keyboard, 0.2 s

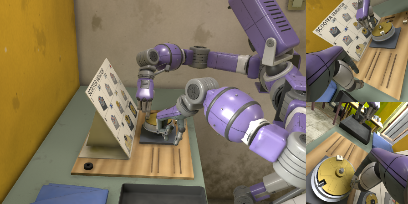R -8 552 1133, 0 100 0, -9 0 -100, 6, tips 16 32 125, 16 59 126, 7 45 63, -10 43 56. L 67 507 873, 0 100 0, 75 0 -66, 11, tips 15 -28 124, 15 -65 125, 7 -43 74, -10 -40 66. Base. Camera 657, 1 40 92, 100 -2 0

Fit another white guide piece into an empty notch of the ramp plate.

R> z2 thumb 0 -4 0 index 0 4 0
